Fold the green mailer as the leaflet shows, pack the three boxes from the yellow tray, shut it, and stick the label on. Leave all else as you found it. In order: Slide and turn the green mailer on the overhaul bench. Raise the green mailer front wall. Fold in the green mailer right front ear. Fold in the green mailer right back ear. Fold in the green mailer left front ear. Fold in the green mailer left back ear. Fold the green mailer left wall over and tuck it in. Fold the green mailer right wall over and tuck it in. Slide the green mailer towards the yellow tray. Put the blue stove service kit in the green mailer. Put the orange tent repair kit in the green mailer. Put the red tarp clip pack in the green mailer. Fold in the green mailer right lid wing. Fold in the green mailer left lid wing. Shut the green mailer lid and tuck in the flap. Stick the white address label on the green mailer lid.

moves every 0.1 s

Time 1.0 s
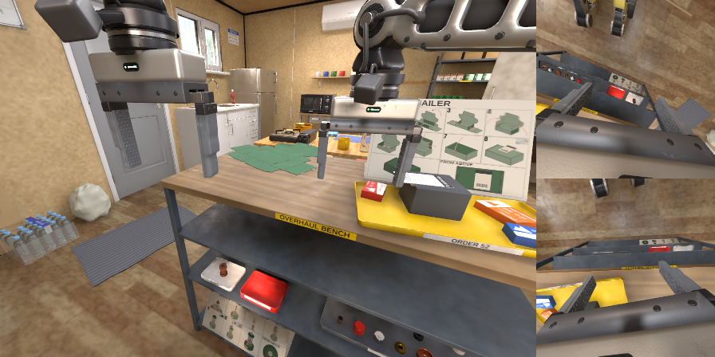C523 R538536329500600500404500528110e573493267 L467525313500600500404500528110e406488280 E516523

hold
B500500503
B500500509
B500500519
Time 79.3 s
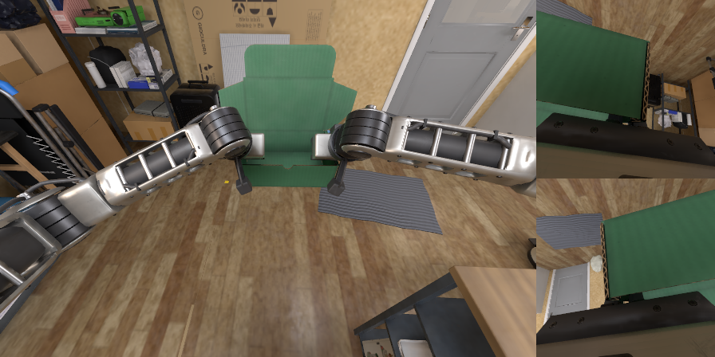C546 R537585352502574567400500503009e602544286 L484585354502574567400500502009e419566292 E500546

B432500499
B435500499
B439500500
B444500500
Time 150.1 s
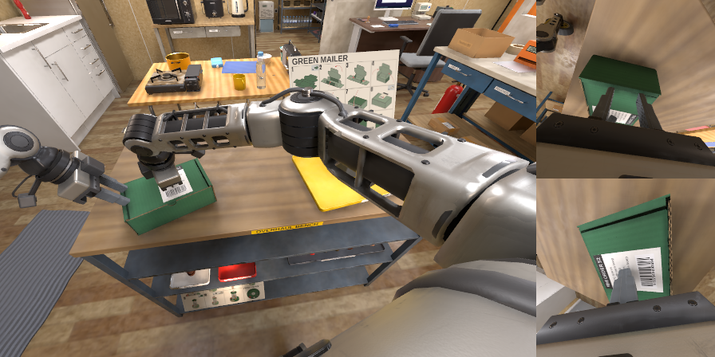C547 R434606346481593533547538420000e515543318 L408605333536591522449500586039e387551249 E476547

R501490497
R509493485
R516503474
R513511479
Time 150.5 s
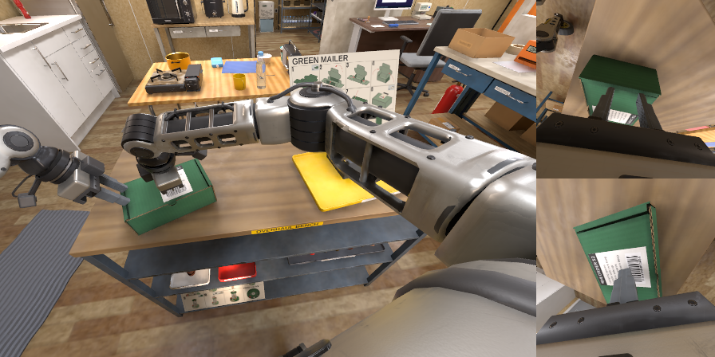C547 R437604339481593532547538420000e519543321 L408605333536591522449500586039e387551249 E476547

R505512492
R500508499
R500504501
R500496501
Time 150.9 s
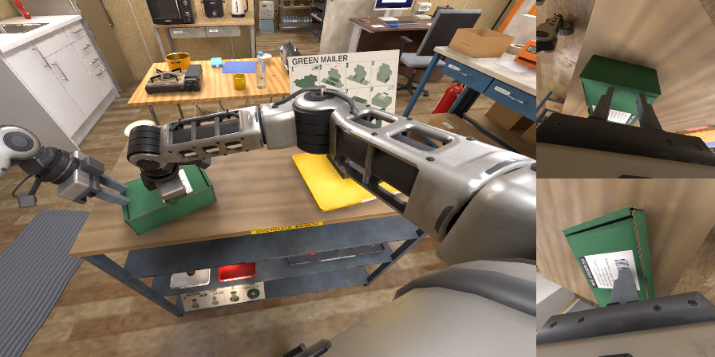C547 R438606337481593533547538420000e520544321 L408605333536591522449500586039e387551249 E476547

R500489501
R500489501
hold
hold
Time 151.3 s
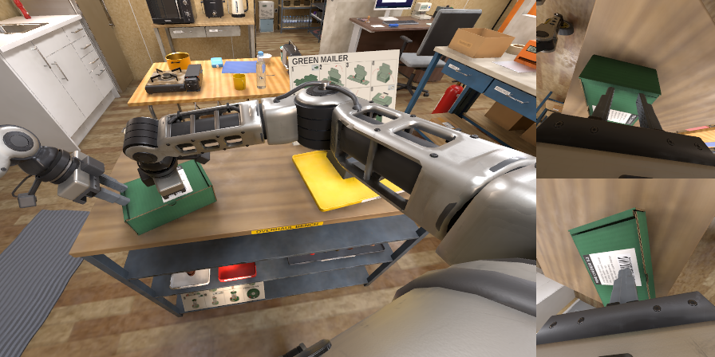C547 R439603337481593532547537420000e521542321 L408605333536591522449500586039e387551249 E476547

hold
R515488507e516489508 L494485495e494490495
R531475514500500500540 L488467490e488482490
R539468517 L483458483
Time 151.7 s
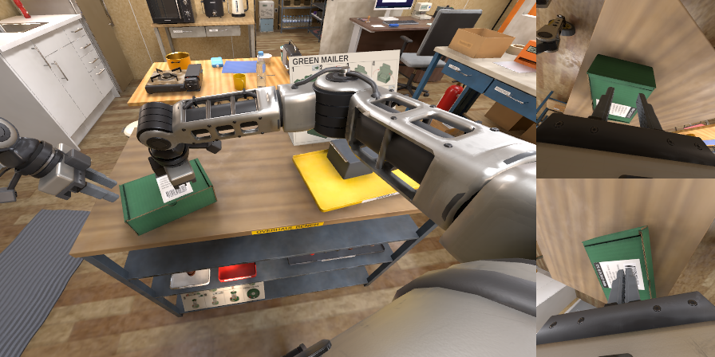C547 R447596341481593533547538420018e527538324 L405596330536591522449500586039e385548246 E476547

R539469515 L480462477
R538469516 L477463475
R539469516 L479466476
R539469516 L488479485
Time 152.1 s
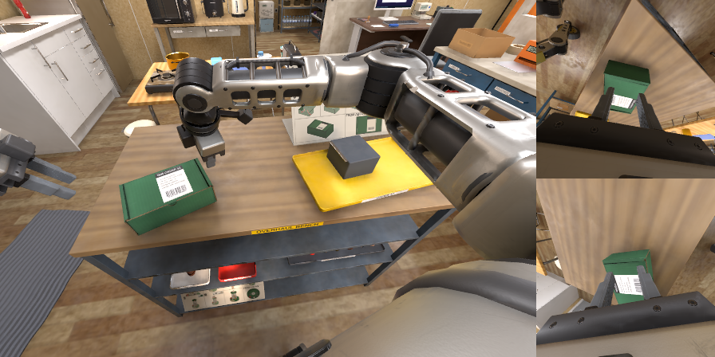C547 R464583347481593533547538420040e544532328 L396581320536591522449499586039e379542237 E476547

R536472515 L496493495
R522483509e523488499
R508494503e507494500
Re500499500 Le500497500
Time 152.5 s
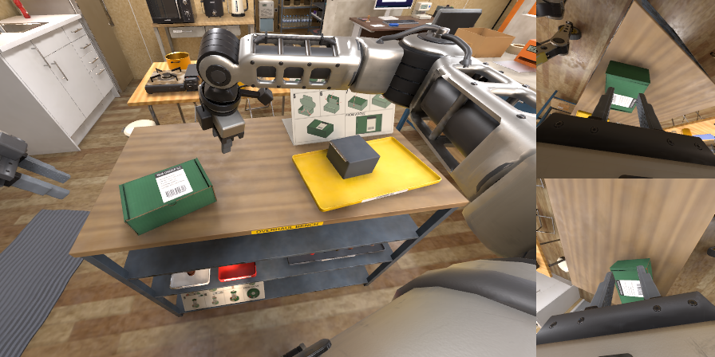C547 R472577350481593532547538420040e554529327 L396581319536591522449500586039e378542236 E476547

hold
hold
hold
R500500500
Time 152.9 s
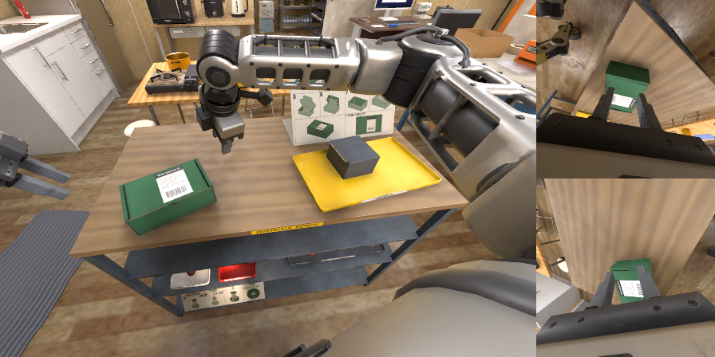C547 R472577350481593532547537420040e554528328 L396581319536591522449500586039e378541236 E476547

hold
hold
hold
hold
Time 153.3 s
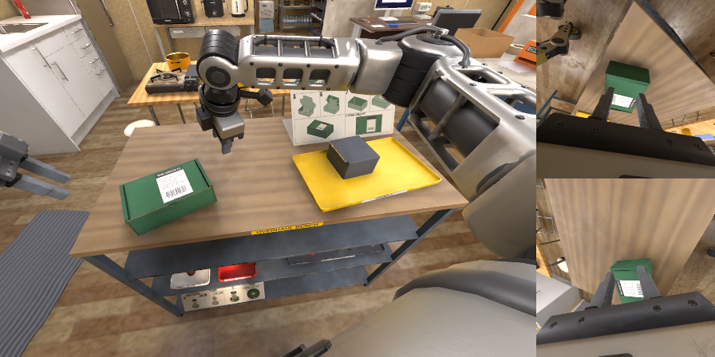C547 R472577350481593532547537420040e554528328 L396581319536591522449500586039e378541236 E476547

done
